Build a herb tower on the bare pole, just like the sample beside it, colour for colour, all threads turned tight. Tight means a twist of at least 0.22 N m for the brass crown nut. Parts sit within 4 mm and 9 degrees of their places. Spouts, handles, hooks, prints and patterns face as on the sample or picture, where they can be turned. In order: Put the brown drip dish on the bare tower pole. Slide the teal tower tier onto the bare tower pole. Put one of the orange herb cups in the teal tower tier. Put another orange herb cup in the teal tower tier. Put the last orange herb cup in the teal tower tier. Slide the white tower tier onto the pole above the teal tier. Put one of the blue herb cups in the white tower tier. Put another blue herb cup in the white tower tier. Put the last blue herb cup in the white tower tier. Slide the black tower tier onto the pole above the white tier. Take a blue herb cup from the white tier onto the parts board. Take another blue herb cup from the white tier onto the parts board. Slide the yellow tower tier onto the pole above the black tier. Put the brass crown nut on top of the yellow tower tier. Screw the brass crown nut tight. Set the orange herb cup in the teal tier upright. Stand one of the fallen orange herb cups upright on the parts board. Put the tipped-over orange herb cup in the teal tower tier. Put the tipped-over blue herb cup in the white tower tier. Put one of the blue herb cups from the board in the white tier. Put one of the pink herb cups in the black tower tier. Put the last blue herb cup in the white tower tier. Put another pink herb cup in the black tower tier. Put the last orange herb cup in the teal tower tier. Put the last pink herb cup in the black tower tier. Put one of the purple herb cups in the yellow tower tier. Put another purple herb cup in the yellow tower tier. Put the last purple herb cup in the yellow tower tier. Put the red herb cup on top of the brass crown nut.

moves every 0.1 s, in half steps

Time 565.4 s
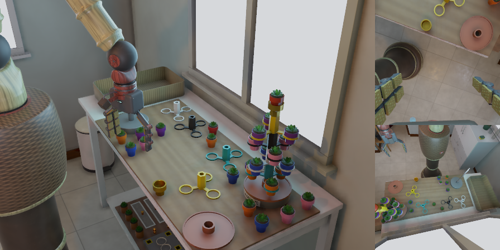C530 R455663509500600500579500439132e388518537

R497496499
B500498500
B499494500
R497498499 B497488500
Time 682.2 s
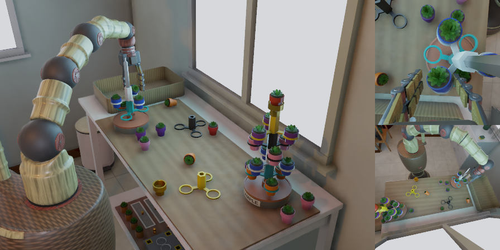C530 R429701691508599488418499442063e407609597

R500484496
R505468496500498500500
R520446495499490498500
R540436491498480496500
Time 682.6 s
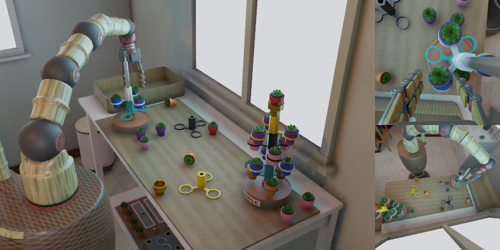C530 R430697691508599488419499441063e407607597

R565442488496468495500
R584456481493456495491
R593474476492448493500
R593482476493444490500
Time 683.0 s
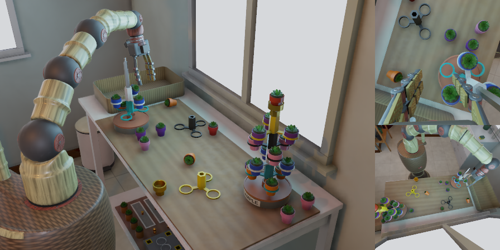C530 R446687688516598487440499420063e412605595

R590488474494442487500
R587490473496442487500
R584494472498442487500
R584498472498442487500
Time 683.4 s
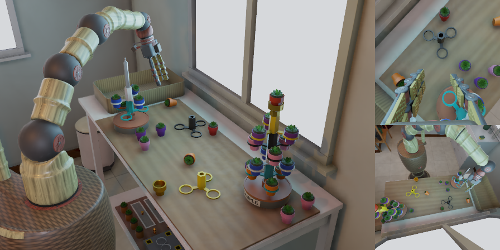C530 R465686684528596493477500403054e416598589

R581506469498442487500
R575510467500442487500
R570516461503440487500
R564522458505440487500
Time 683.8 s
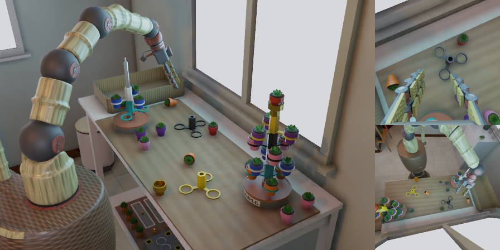C530 R480689678536593507518500402054e420590580

R558534451505442488500
R551546450505444488500
R545566451506446490500
R539582456506450490500
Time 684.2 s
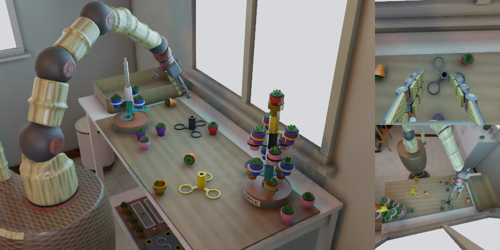C530 R491699669537589525555500417054e425585569

R528590466505460493500
R518588478505472496500
R508566489504484498500
R504542494502492499500
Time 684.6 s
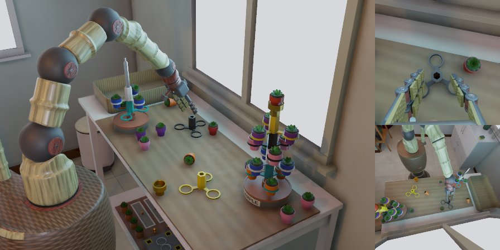C530 R496716664534587536572500431054e431590569

R500514496
hold
hold
hold
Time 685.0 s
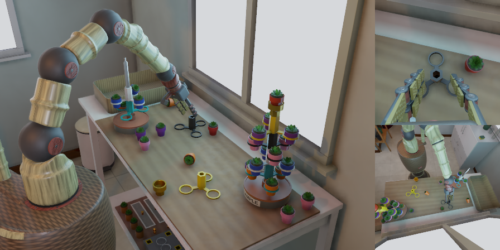C530 R496719664534587536573500432054e432591569

hold
hold
R500498500
hold
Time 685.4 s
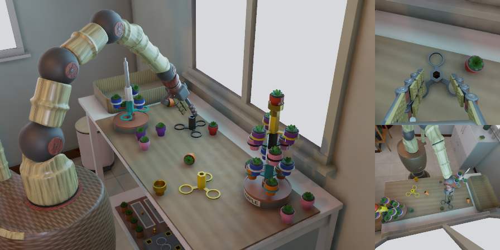C530 R496719665534587536573500432054e432591569

hold
hold
R502510499
R504526503500498500500
R508550507
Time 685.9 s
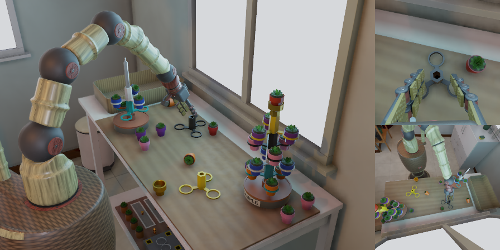C530 R496722665533587536573500432054e433593571

R511560513502498499493
R509554509502498499500
R507534505
R503512501
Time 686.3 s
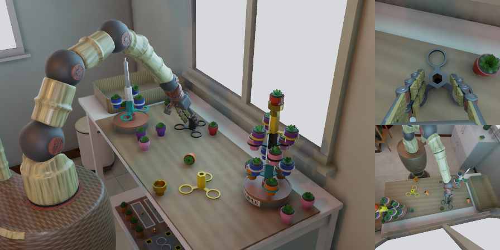C530 R498732668533587537574500433050e435601575

hold
hold
R501496497500500500478
hold
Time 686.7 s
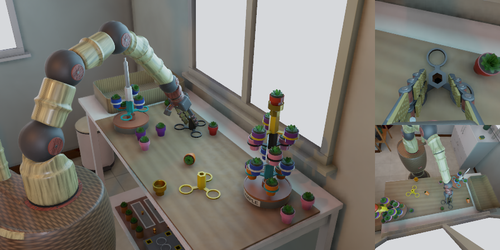C530 R498733668533587537574500433043e436602575

hold
hold
hold
hold
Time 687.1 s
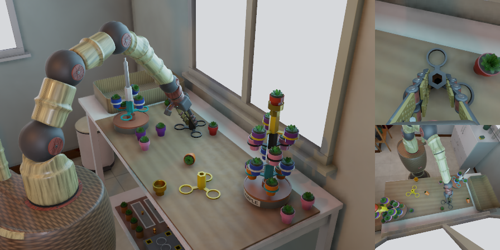C530 R499733668533587537574500433029e436602575

R499496498502500499494
hold
hold
R499496498500500500500
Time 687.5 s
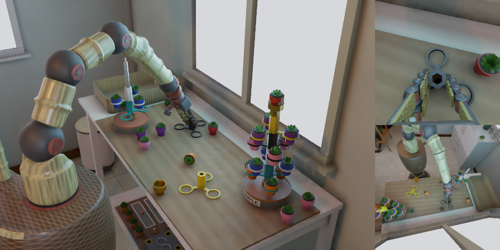C530 R498733668534587537574500433029e436602575

hold
R500496496
hold
hold
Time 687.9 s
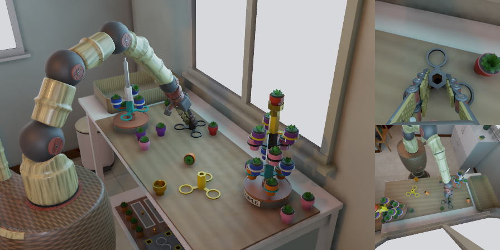C530 R498733668533587537574500433029e436602575

hold
R499482498
R499464498
R500432500500502500500
